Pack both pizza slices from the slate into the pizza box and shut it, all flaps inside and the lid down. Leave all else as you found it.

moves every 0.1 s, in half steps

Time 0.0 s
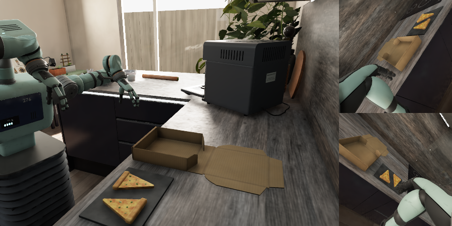C520 R409556437500600500582500442081t513490603i518589604m503590605e344507390 L454580512500600500418500558081t513510603i518411604m503410605e417560593

R496498499 L496496501
B503502502
B511507506
R502498500 B521513512
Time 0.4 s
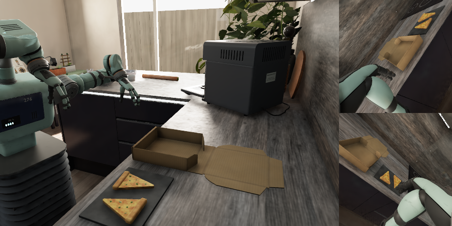C520 R411556437500600500582500443081t513490603i518589604m503590605e348507390 L456579513500600500418500557081t513510603i518411604m503410605e419560594

B530519518
L512504500 B538525523
B545529527
B549532529
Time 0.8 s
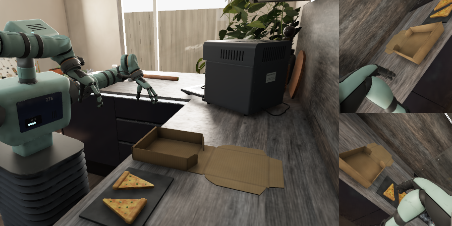C520 R439557443500600500586500450081t513490603i518589604m503590605e374507391 L477580522499600500414499550081t513510603i518411604m503410605e431560599

B551534531
B552535531
B550533530
B546531528
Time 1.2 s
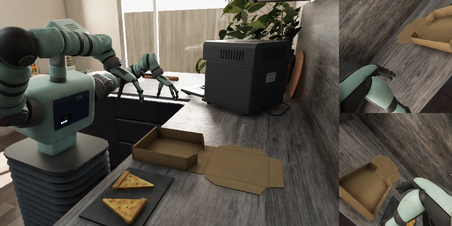C520 R467557453499600500590500457081t513490603i518589604m503590605e411507396 L498580535499600500410499543081t513510603i518411604m503410605e448560609

B541527525
B534522520
B525516515
B516510509
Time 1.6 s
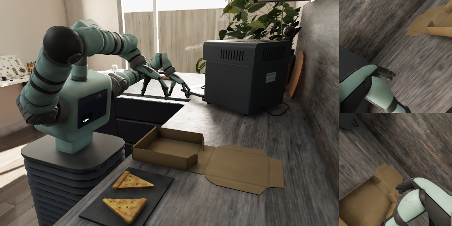C520 R488557462499600500593501463081t513490603i518589604m503590605e435507401 L514581546499600500407499537081t513510603i518411604m503410605e458560616

hold
hold
hold
hold
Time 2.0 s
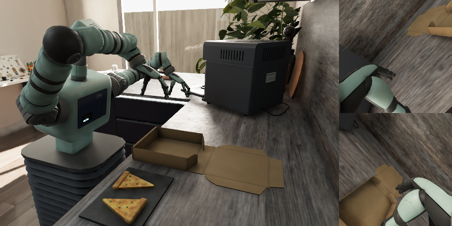C520 R488556462500600500593500464081t513490603i518589604m503590605e438507401 L514580546500600500407500536081t513510603i518411604m503410605e460560617

hold
hold
hold
hold
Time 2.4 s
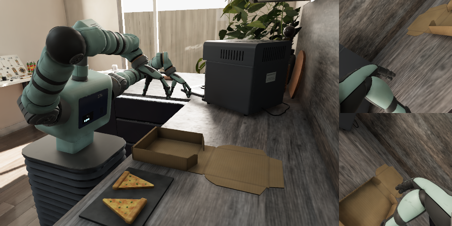C520 R489557463499600500593500464081t513490603i518589604m503590605e438507402 L515580546499600500407499536081t513510603i518411604m503410605e460560617

hold
R494490499 L496490499
R496476501e489472508 L496476501e494470501
R496460501500500498500e480448512 L496458501500500498500e489444504
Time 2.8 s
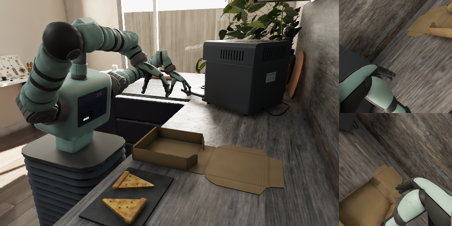C520 R489553463500600500593500464081t513490603i518589604m503590605e436505402 L515577546500600500407500536081t513510603i518411604m503410605e459558617

R492448501e478440512 L492446501e486430503
R492446499e480446512 L492444499e492432501
R497448496e484452511 L498448498e496436499
R501458496e489458508 L502458498e494442499
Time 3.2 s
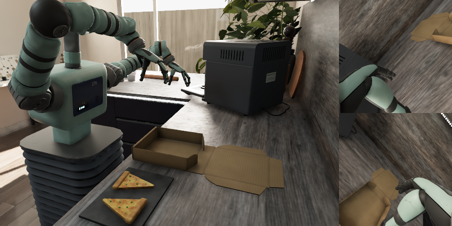C520 R488542463501600499593499464081t513490603i518589604m503590605e431492405 L514566547500600500407500536081t513510603i518411604m503410605e457543617

R504464497e491460508 L502462498e494446501
R502468498e494460509 L500466498500500500500e494448501
R498478498500500502500e497464507 L498476498e494452501
R498492498e501482504 L498490498500500502500e498474500
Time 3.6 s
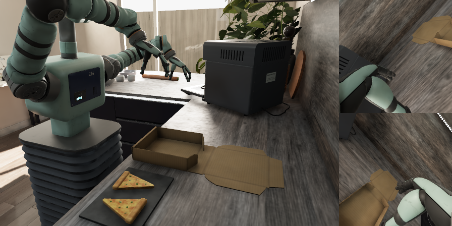C520 R489536463499600499593500464081t513490603i518589604m503590605e429483406 L515559546500600500407500536081t513510603i518411604m503410605e455531617

L498498498
hold
hold
hold
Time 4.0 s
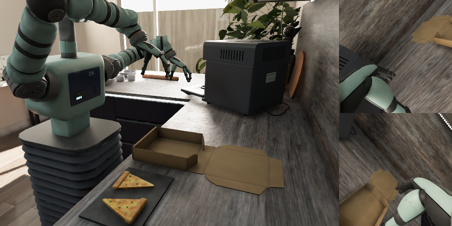C520 R490537462499600500593501464081t513490603i518589604m503590605e430483407 L515560546499600500407499536081t513510603i518411604m503410605e456530617

hold
R492498503504500499500
R492502510509500502500
R491508518518500507500e506508497
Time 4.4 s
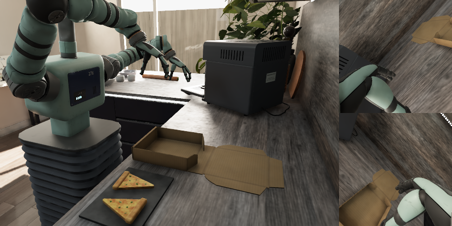C520 R488537464498600504593504464081t513490603i518589604m503590605e430483406 L515560546499600500407499536081t513510603i518411604m503410605e456530617

R489514528527500511500e507510495
R485516537534500516500e512518490
R479514549542502521500e516524485
R474508560553506523500e514528479
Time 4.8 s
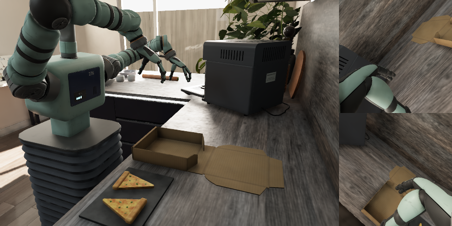C520 R485541475484593533590527467081t513490603i518589604m503590605e432487404 L515560546499600500407499536081t513510603i518411604m503410605e456530617

R472500566562508527500e516532479
R471486573569512534500e518538476
R475470574578518538500e520546474
R481450571584524546500e517548472
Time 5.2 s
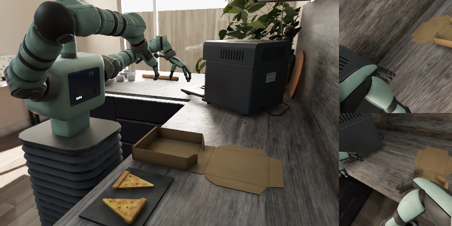C520 R479536493470556577574565482081t513490603i518589604m503590605e436494399 L515560546499600500407499536081t513510603i518411604m503410605e456530617

R491428563591530552500e517554470
R508410545596538559500e516562466
R530396521598542567500e514566467
R553392490602546577500e510568468
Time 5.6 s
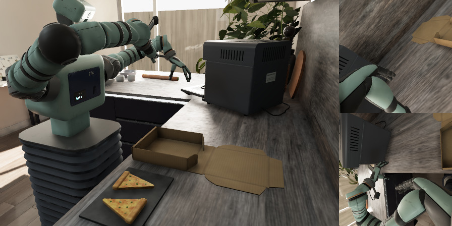C520 R484513502490478597535591524081t513490603i518589604m503590605e439506393 L515560546499600500407499536081t513510603i518411604m503410605e456530617

R577400457603552585500e506572466
R600418423602554591500e502572467
R616450389604556599500
R621492362603556605500
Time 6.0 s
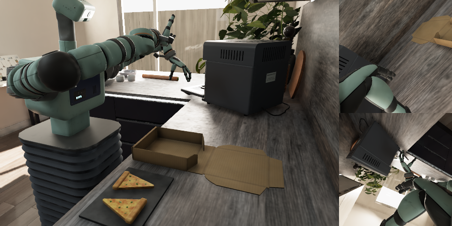C520 R510498482560436549498559580081t513490603i518589604m503590605e439521386 L515560546499600500407499536081t513510603i518411604m503410605e456530617

R614538347601556607500e491582471
R599584341596556610500e485580472
R571628346592554613500e479578473
R537652359584552611500e476572478
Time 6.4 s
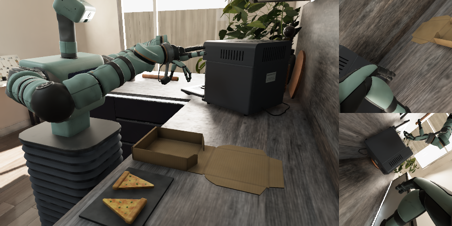C520 R532522446599500486514494599081t513490603i518589604m503590605e436537380 L515560546499600500407499536081t513510603i518411604m503410605e456531617

R502664369557548601500e469562477
R472660381525538591500e465544478
R446648396505524584500e466534480
R424632417499510582500e464528480
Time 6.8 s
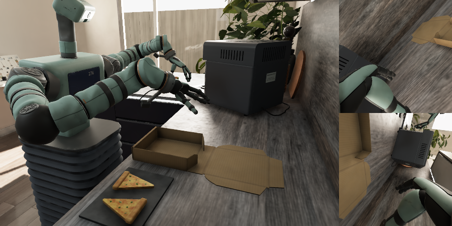C520 R524559421570564468543499590081t513490603i518589604m503590605e428548374 L515560546499600500407499536081t513510603i518411604m503410605e456531617

R408616434500498577500e466522482
R399596450501488571500e466520484
R393576463504480564500e467518486
R395556471508474555500e469516487
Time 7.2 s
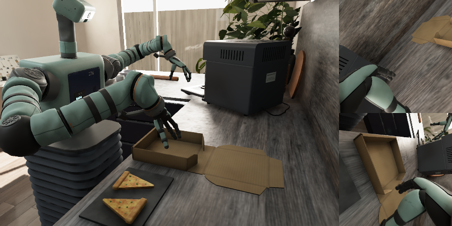C520 R501580411533591474528517595081t513490603i518589604m503590605e420553370 L515560546499600500407499536081t513510603i518411604m503410605e456531617

R402540477511470549500e472514489
R409526482512470541500e476512492
R418516485514470532500e477510494
R428510487515470526500e479508494
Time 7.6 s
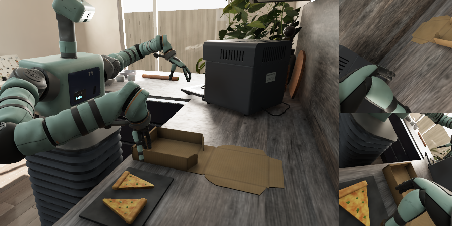C520 R481586407511599488501512599081t513490603i518589604m503590605e413556368 L515560546499600500407499536081t513510603i518411604m503410605e456530617

R441504487514472520500e485506495
R451500489513476516500e487506496
R460498491512482512500e489504498
R470496493510486508500e494502499
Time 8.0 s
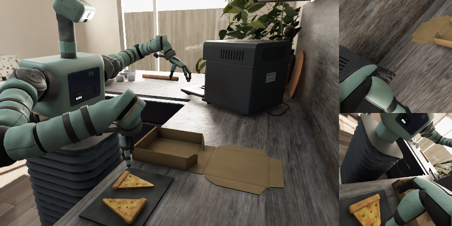C520 R471587405501600499484501599081t513490603i518589604m503590605e409558367 L515560546499600500407499536081t513510603i518411604m503410605e456531617

R479496498505490505500
R487498498502494502500
hold
hold
hold
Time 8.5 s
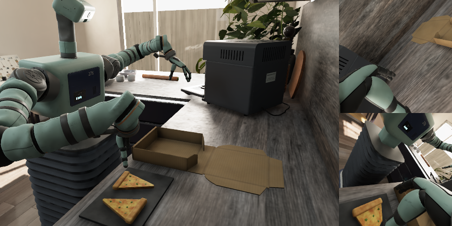C520 R469587405500600501480499598081t513490603i518589604m503590605e408558366 L515560546499600500407499536081t513510603i518411604m503410605e456530617

hold
R498496500
R496494501
hold
hold
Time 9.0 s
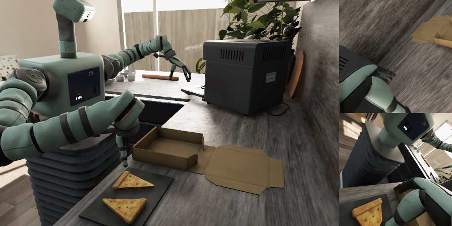C520 R469586405500600501480499598081t513490603i518589604m503590605e408557366 L515560546499600500407499536081t513510603i518411604m503410605e456530617

R498500500
R496512503
R493530505
R489548508500502500500
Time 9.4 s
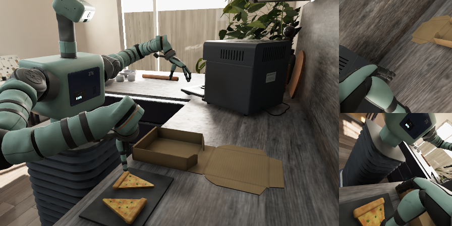C520 R468591405500600501481499598081t513490603i518589604m503590605e407560367 L515560546499600500407499536081t513510603i518411604m503410605e456530617

R489562508
R493566505
R494560503
R496546501
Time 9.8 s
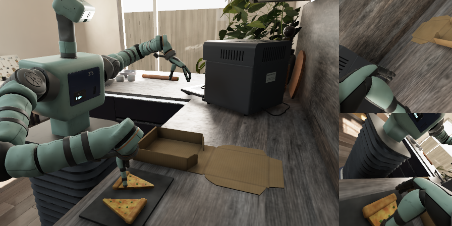C520 R467606406500600501481499598081t513490603i518589604m503590605e404569369 L515560546499600500407499536081t513510603i518411604m503410605e456531617

R498530500
R498514500
hold
hold
hold
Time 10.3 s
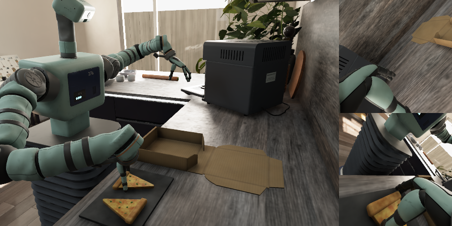C520 R467608407500600502481498598081t513490603i518589604m503590605e404571370 L515560546499600500407499536081t513510603i518411604m503410605e456530617

Rt500502501i500498501m500496501
Rt500508501i500492501m500491500
Rt500511501i500489501m500487500
Rt500512500i500488500m500487500
Rt500506501i500489500m500499501
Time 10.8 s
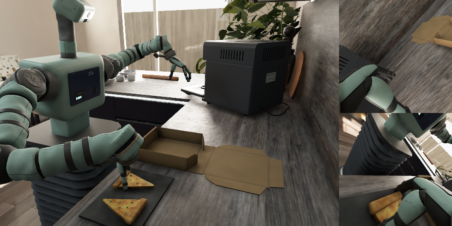C520 R467608407500600501481499598074t513496604i518579605m503584604e404571370 L515560546499600500407499536081t513510603i518411604m503410605e456530617

Ri500500501m500498501
R498500500t500509502i499500501m501495501
Rt500510502i499500501
Ri499497500
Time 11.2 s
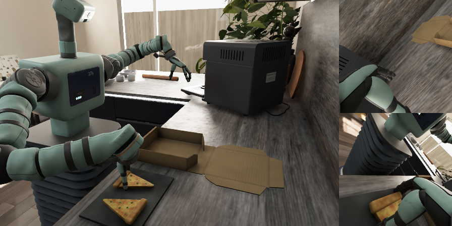C520 R467608407500600501481499598072t513497605i518579606m503585605e404571370 L515560546499600500407499536081t513510603i518411604m503410605e456530617

Rt500509501
R498502500
hold
R498504498
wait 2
R498498498
R498494498
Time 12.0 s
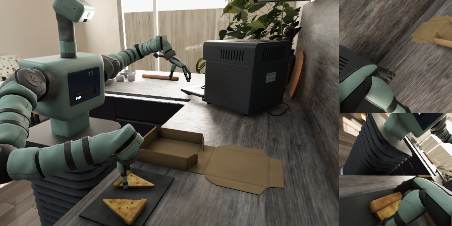C520 R467608407500600501481499598071t513498605i518578606m503584605e404571370 L515560546499600500407499536081t513510603i518411604m503410605e456530617

R498486500
R496476501e504494499
R496458501
R499438504
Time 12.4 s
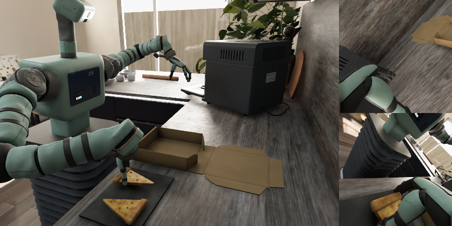C520 R467605407500600501481499598069t513499605i518578606m503584605e404569369 L515560546499600500407499536081t513510603i518411604m503410605e456530617

R505422515500502500500
R514418534500506500500
R527442560500514500500
R536474585500520502500i500496500m500495500
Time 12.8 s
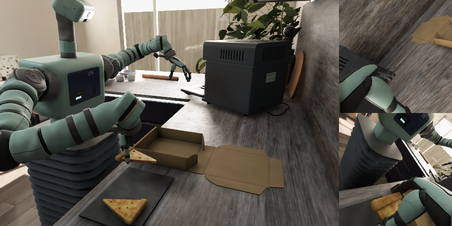C520 R471588414500600500487500599069t513499605i518578606m503583605e410561368 L515560546499600500407499536081t513510603i518411604m503410605e456530617

R540490594502520500500
R542496596502522498500e558526536
R542498596502522500500e561526542
R540500594502522500500t499508500m501495500
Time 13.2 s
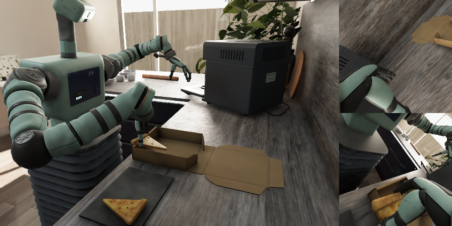C520 R480587436499600501503499600067t513500605i518576606m503582605e424565376 L515560546499600500407499536081t513510603i518411604m503410605e456530617

R537510589500522498500
R533522577500522498500
R519532547502518498500
R505536517502512498500
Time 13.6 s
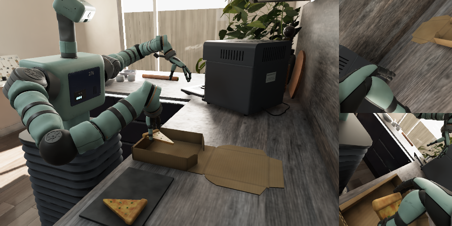C520 R487592452499600500518500598066t512501605i518576606m504582605e432569384 L515560546499600500407499536081t513510603i518411604m503410605e456530617

R498522502
hold
Rt501507500i499496500m500493500
R498498498
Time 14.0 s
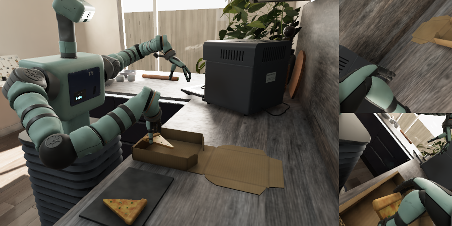C520 R487595452500600501521499598065t512501605i518576606m504582605e431571384 L515560546499600500407499536081t513510603i518411604m503410605e456531617

hold
hold
hold
R497498496
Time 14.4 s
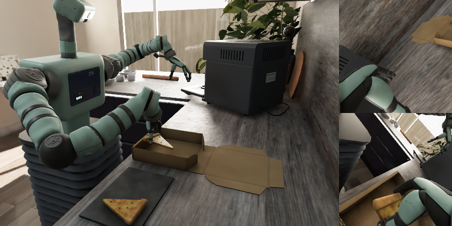C520 R487595452500600501521499598065t513501604i518575605m503580605e431571384 L515560546499600500407499536081t513510603i518411604m503410605e456531617

hold
hold
Rt499508501m501496500
hold
R496508501
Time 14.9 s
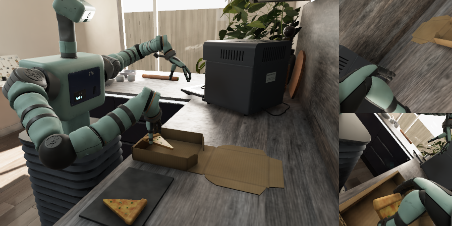C520 R487595452500600501521499598064t513501605i518575605m503580605e431571384 L515560546499600500407499536081t513510603i518411604m503410605e456531617

R496526501
R498540498
R498546498e486538513
R496540501
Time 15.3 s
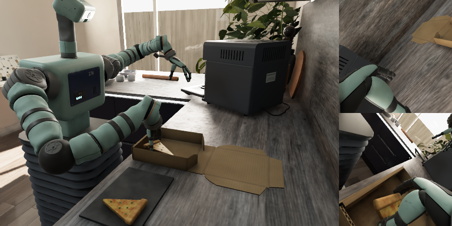C520 R487602452500600501521499598064t512501605i518575605m504580605e429577386 L515560546499600500407499536081t513510603i518411604m503410605e456531617

R498530498
R498518498
R496506501
hold
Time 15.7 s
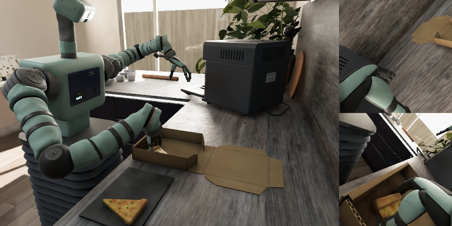C520 R487609452500600501521499598063t512502605i518575605m504580605e427580387 L515560546499600500407499536081t513510603i518411604m503410605e456531617

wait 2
R498496498t500503500i500498500m500498500
R498494498t500499500i500500501m500499500
R498494498i500501500m500501500
R498490498t500499500i500502500m500502500
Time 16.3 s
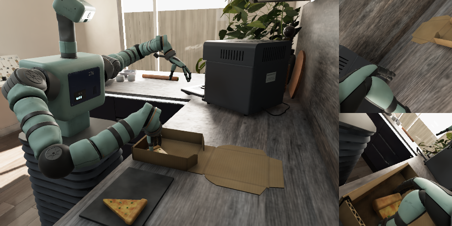C520 R487609452500600501521499598065t512500605i518576606m504581605e427580387 L515560546499600500407499536081t513510603i518411604m503410605e456531617

R498472498t500498500i500503499m500503500
R498450498t500497500i500504500m500503500
R497426494t500492499i500510499m500507500
R495414485502502500500t500491499i500510499
